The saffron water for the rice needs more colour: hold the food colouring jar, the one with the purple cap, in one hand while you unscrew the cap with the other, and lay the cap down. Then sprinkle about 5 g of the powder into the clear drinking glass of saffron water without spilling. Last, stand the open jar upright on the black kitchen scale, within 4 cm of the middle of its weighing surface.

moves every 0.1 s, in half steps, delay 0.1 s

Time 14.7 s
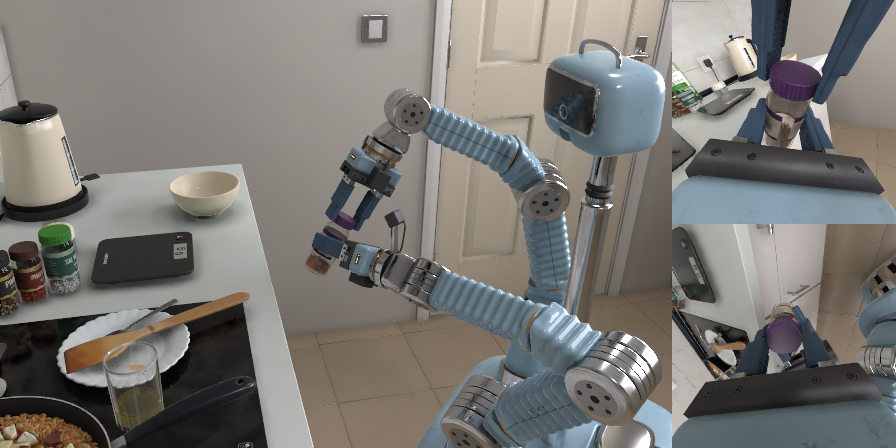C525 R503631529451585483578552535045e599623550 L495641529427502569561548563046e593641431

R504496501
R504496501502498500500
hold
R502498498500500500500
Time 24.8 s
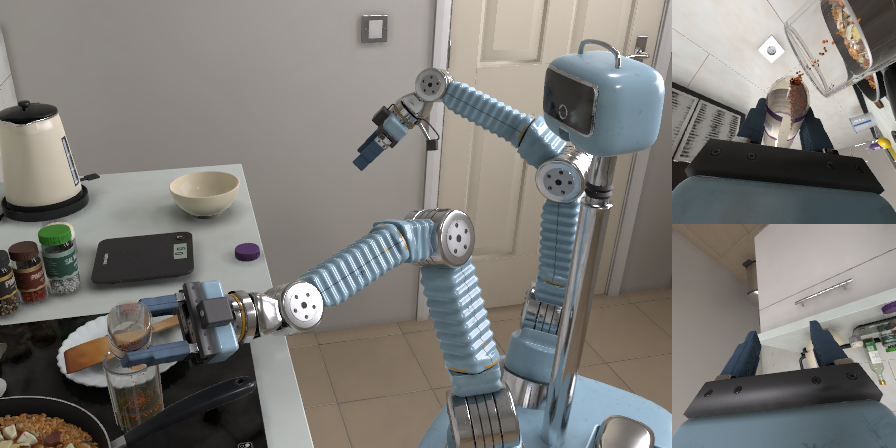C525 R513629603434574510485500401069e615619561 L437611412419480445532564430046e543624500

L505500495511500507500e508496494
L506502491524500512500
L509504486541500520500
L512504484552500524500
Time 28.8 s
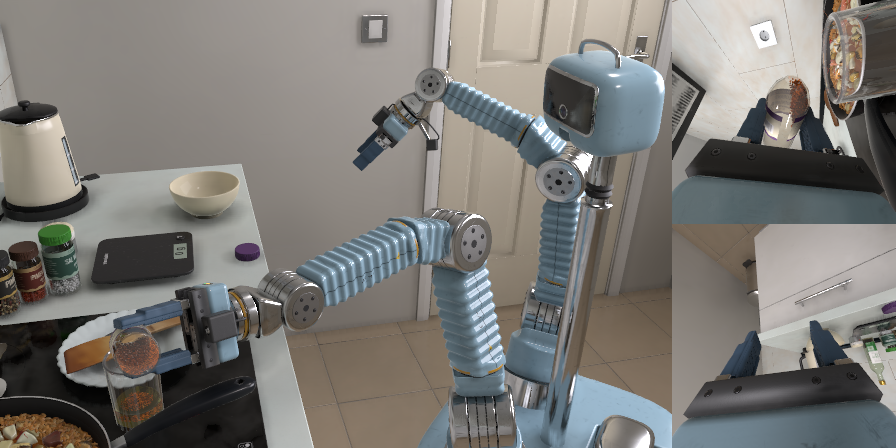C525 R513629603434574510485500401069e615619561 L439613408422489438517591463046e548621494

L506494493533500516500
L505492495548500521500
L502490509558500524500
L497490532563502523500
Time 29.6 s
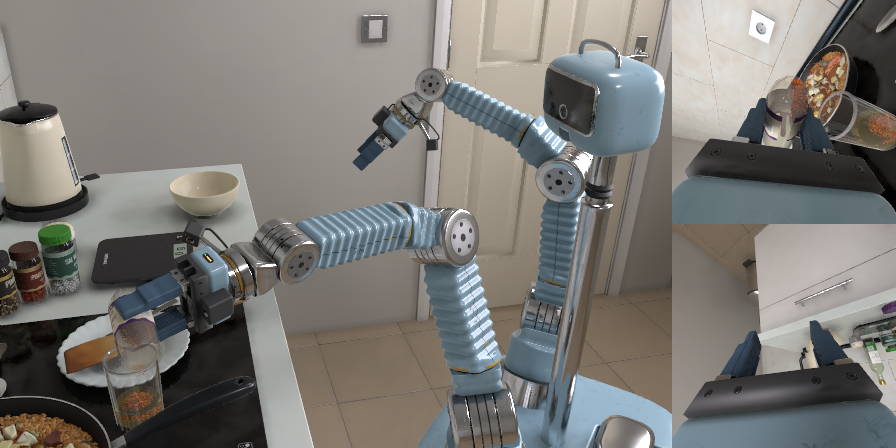C525 R513629603434574510485500401069e615619561 L436611419421513440494596529046e544623500

L473488607560508514500e503500505
L473492607557508513500e512496492
L472494611553510512500e512494492
L472498615549512511500
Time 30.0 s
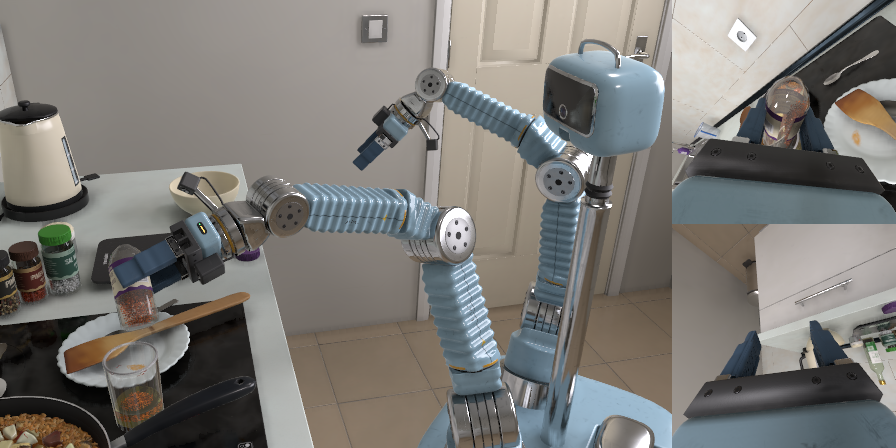C525 R513629603434574510485500401069e615619561 L431609439417527452489576563046e544624503

L471502616543514510500
L473506619541516509500
L472510623539516509500
L474510623537518509500
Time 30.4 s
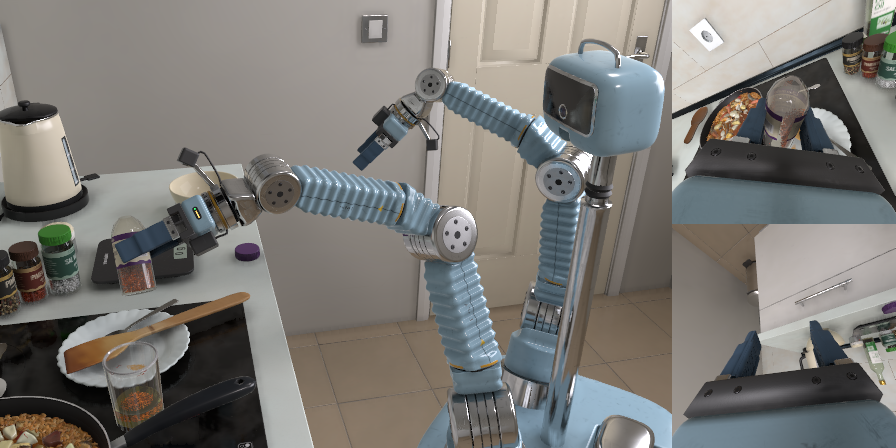C525 R513629603434574510485500401069e615619561 L425610459412533466490557582046e545624505

L471510627535518508500
L474510623535518508500
L474510621535518508500
L474510623535518508500
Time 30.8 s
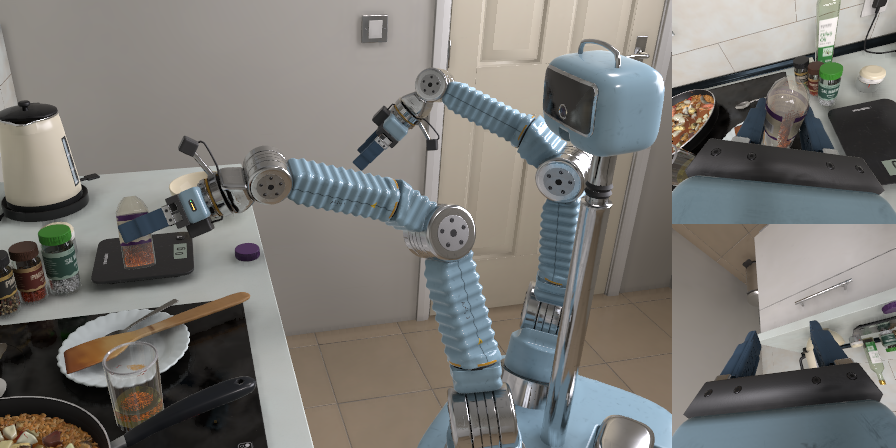C525 R513629603434574510485500401069e615619561 L419613486407534487498533594046e545625509

L474510623535518508500
L472512621533518508500
L474514611531516509500
L474522597525514508500
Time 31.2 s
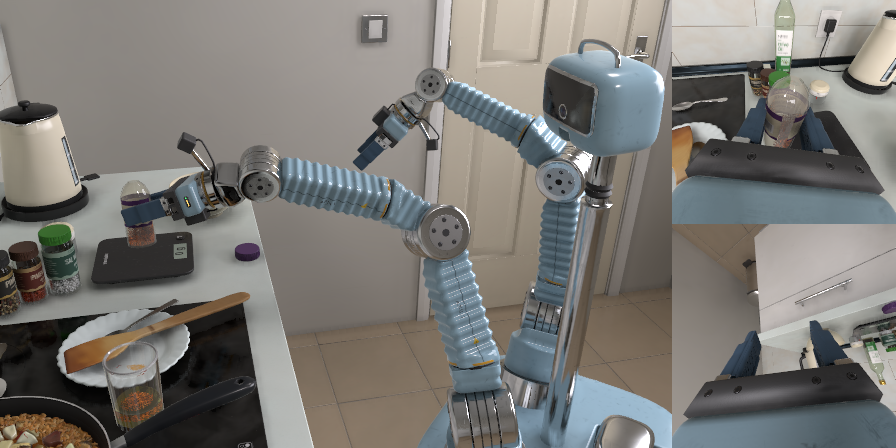C525 R513629603434574510485500401069e615619561 L413616509405531505508511599046e544627512

L476534577517510506500
L476544558510506502500
L478552540
L479552530502500500500
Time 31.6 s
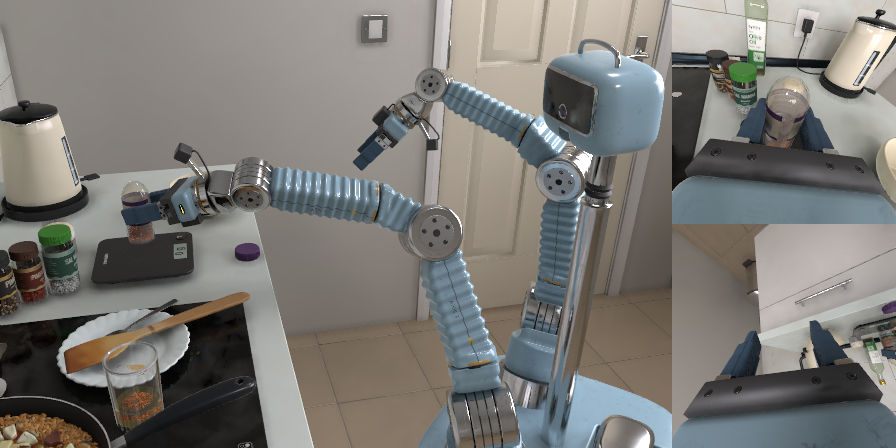C525 R513629603434574510485500401069e615619561 L408624524405527513514500599046e542629515

L485540521
L491526514
hold
hold
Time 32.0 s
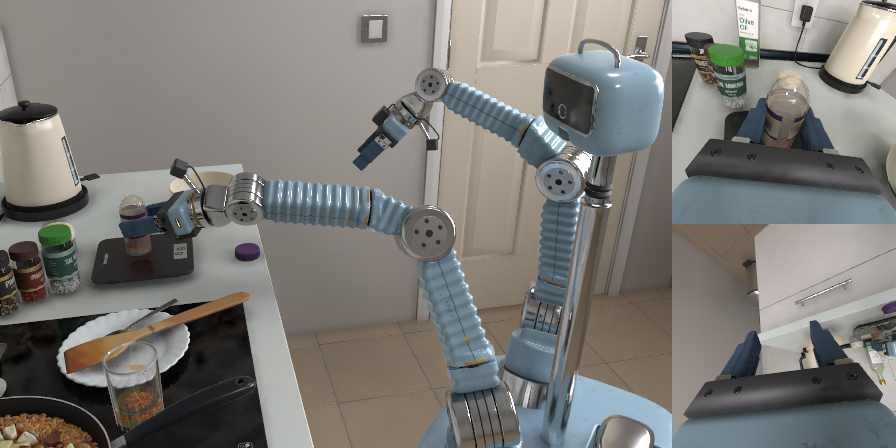C525 R513629603434574510485500401069e615619561 L405631528405527513514500599046e540630517

hold
hold
hold
hold
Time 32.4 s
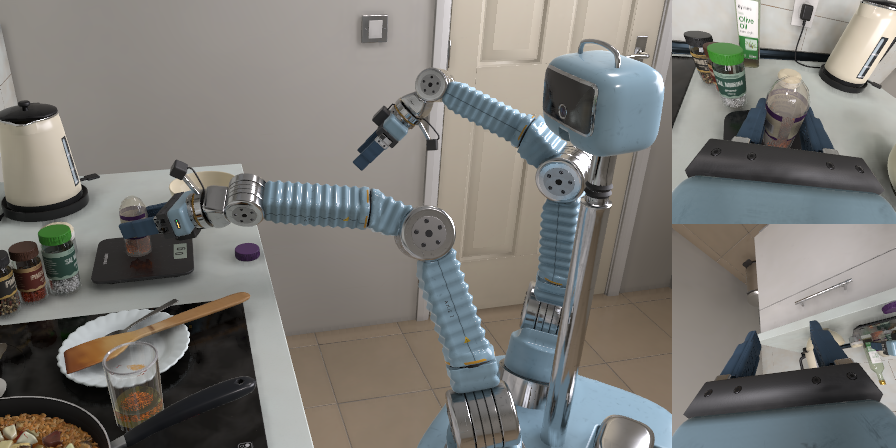C525 R513629603434574510485500401069e615619561 L405632528405527513514500599046e540631517

hold
hold
L500500498
L500504498
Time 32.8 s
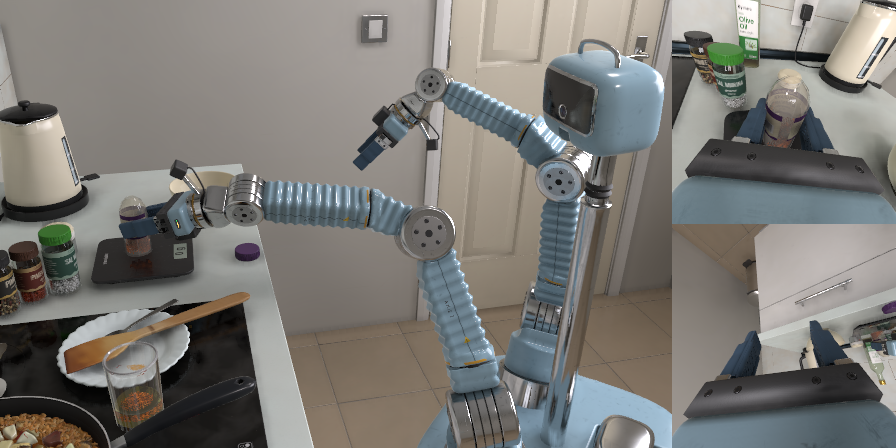C525 R513629603434574510485500401069e615619561 L405632528405527513514500599046e540631517

L502508498
L504510501
L504508501
L502508498
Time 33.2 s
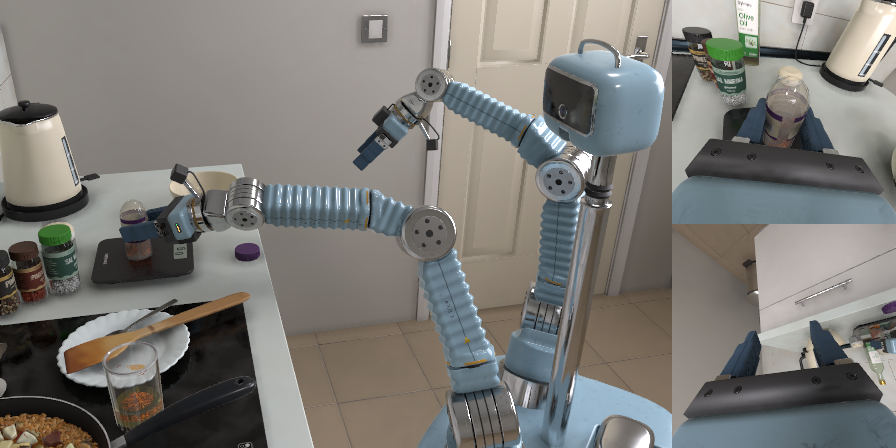C525 R513629603434574510485500401069e615619561 L405634528405527513514500599046e540630517

L500506498500500500529
L502496500
hold
hold
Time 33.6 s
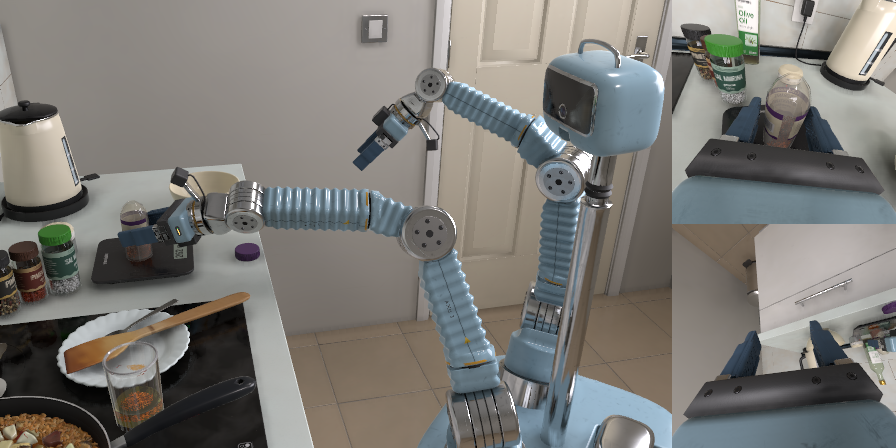C525 R513629603434574510485500401069e615619561 L405634528404526513514500599069e540630517

L502496498
hold
hold
L513496497
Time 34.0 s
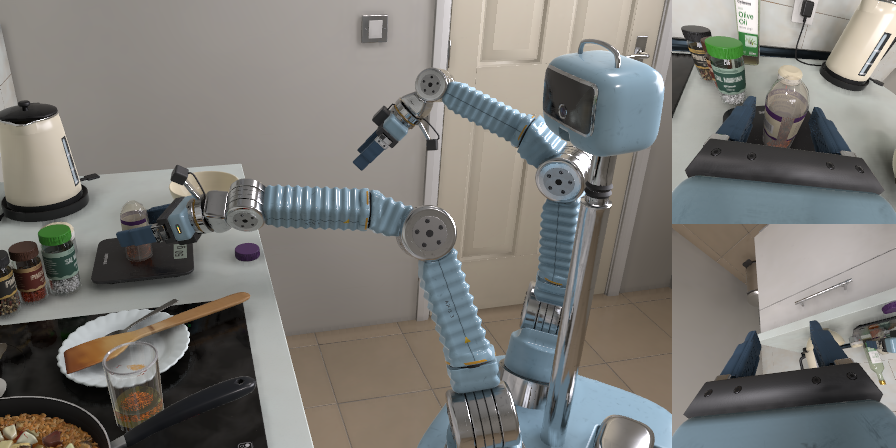C525 R513629603434574510485500401069e615619561 L405634528405527513514500599075e540630517

L526494496
L551492493
L570490489
L585482487
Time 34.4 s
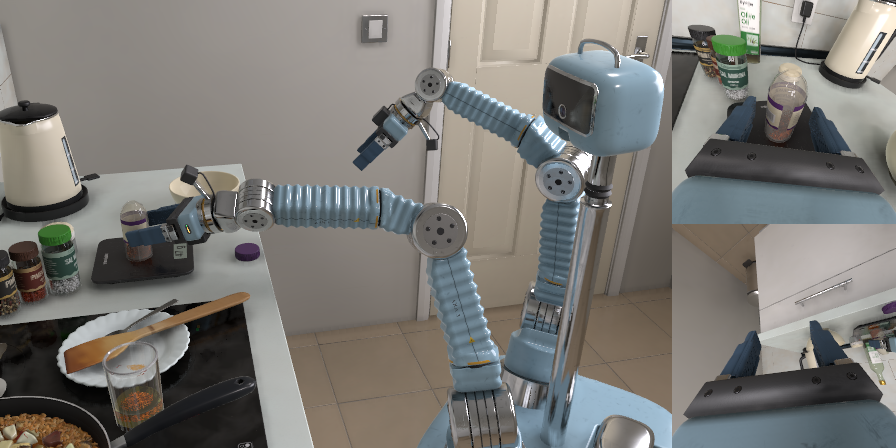C525 R513629603434574510485500401069e615619561 L411634527405527513514500599075e545628516

L589474486
L582470490
L566470491
L538478494
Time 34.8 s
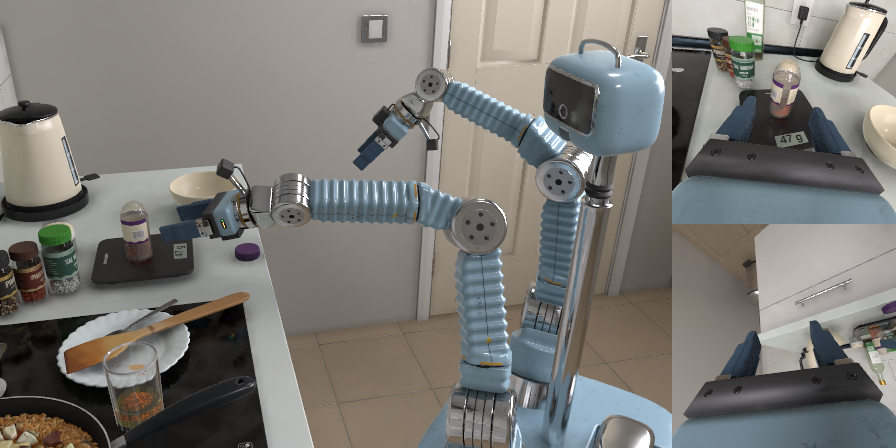C525 R513629603434574510485500401069e615619561 L427629525405526514514500599075e561625514

hold
hold
hold
hold
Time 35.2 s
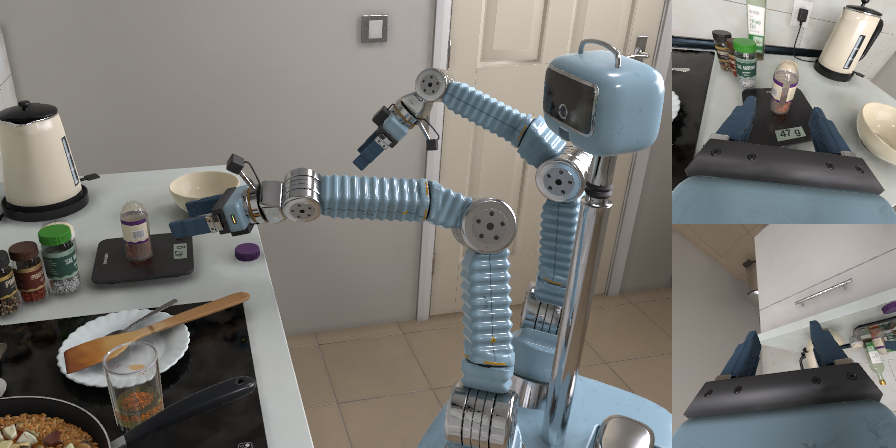C525 R513629603434574510485499401069e615619561 L430628524405527513514500599075e565625515

hold
hold
hold
hold
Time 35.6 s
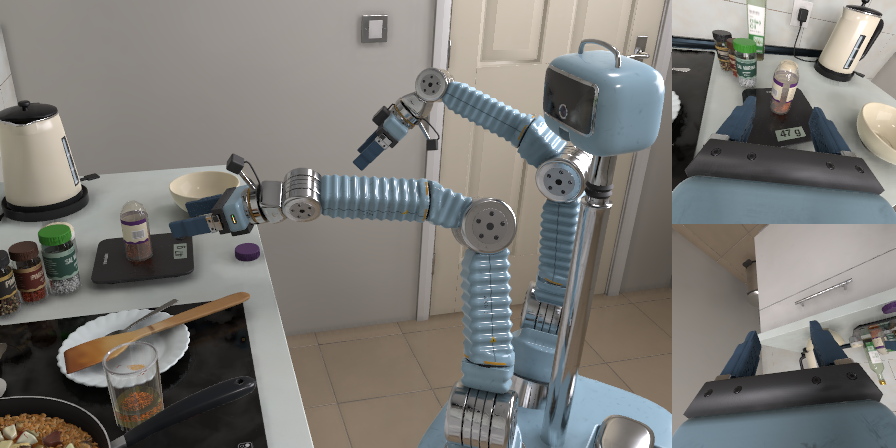C525 R513629603434574510485499401069e615619561 L430628524405527513514500599075e565625515

hold
hold
hold
hold
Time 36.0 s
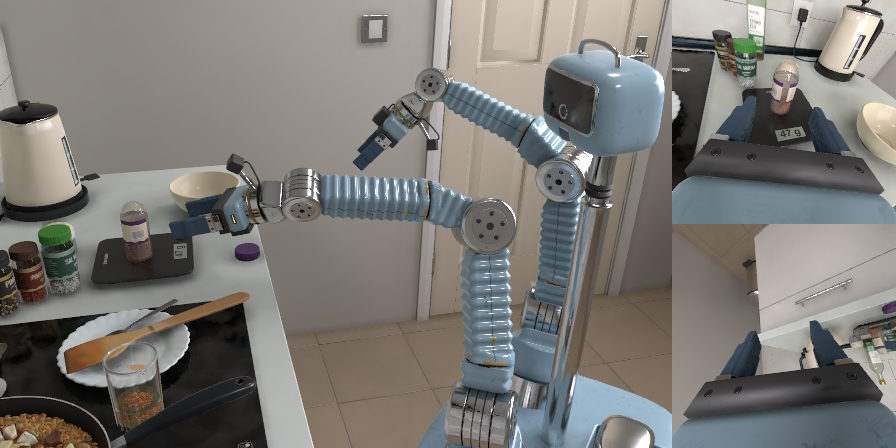C525 R513629603434574510485499401069e615619561 L430628524405527513514500599075e565625515

hold
hold
hold
hold
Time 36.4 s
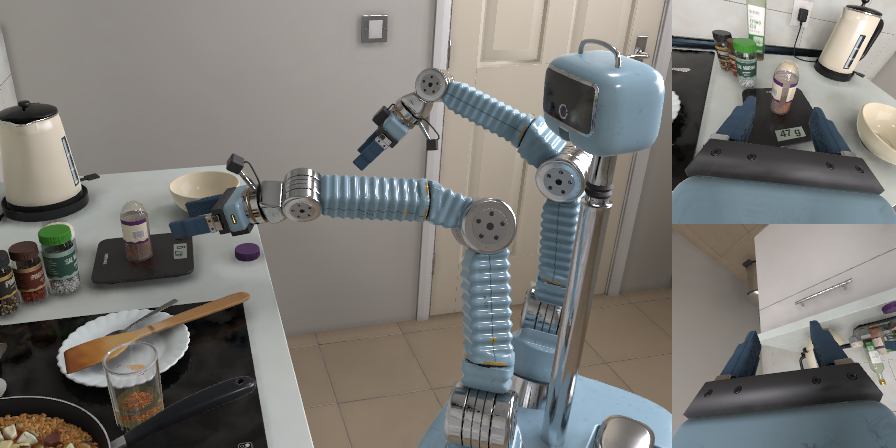C525 R513629603434574510485499401069e615619561 L430628524405527513514500599075e565625515

done
